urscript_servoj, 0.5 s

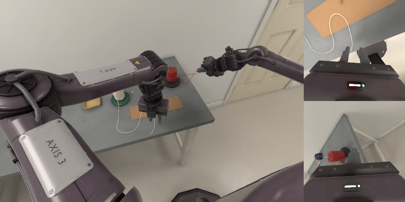R joints 58 44 -60 85 -41 -24 -46, 700 -160 905, 68 31 -66, -26 -75 -61, 0. L joints 107 35 -114 105 -73 10 131, 465 145 889, 0 0 -100, -46 -89 1, 30. Torso joints 685. Base. Camera 123 195 1425, 64 -8 -76, -21 -97 -7
servoj([1.0092, 0.7597, -1.0388, 1.4837, -0.7222, -0.4189, -0.7993]) # right
rq_move(255) # right
servoj([1.8632, 0.6125, -1.9851, 1.8289, -1.2726, 0.1707, 2.2903]) # left
rq_move(185) # left
set_torso([0.685])
set_base([0.000, 0.000, 0.0000])

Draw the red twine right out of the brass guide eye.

servoj([1.0312, 0.8840, -1.0656, 1.4422, -0.6657, -0.3339, -1.0287]) # right
rq_move(253) # right
set_base([0.000, 0.000, 0.0002])
